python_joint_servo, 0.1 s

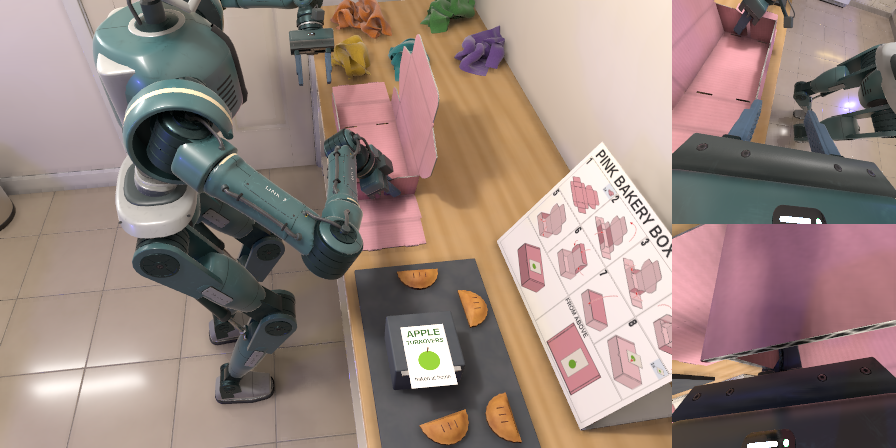R joints 61 38 -88 117 25 -76 93, 470 -102 28, 60 7 -80, 9 98 15, 2. L joints 18 71 -20 122 116 -73 118, 335 202 156, -7 -75 -66, -100 9 0, 60. Torso joints 376. Base. Camera 194 -968 917, 10 66 -74, 98 -18 -3
right.servo_j([1.056, 0.672, -1.542, 2.041, 0.443, -1.326, 1.627])
right.gripper.move(0.002)
left.servo_j([0.307, 1.240, -0.345, 2.123, 2.030, -1.278, 2.058])
left.gripper.move(0.060)
torso.move(0.376)
base.move(0.000, 0.000, 0.000)

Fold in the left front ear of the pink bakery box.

right.servo_j([1.032, 0.672, -1.561, 2.041, 0.371, -1.319, 1.661])
right.gripper.move(0.000)
left.servo_j([0.310, 1.234, -0.351, 2.117, 2.024, -1.281, 2.057])
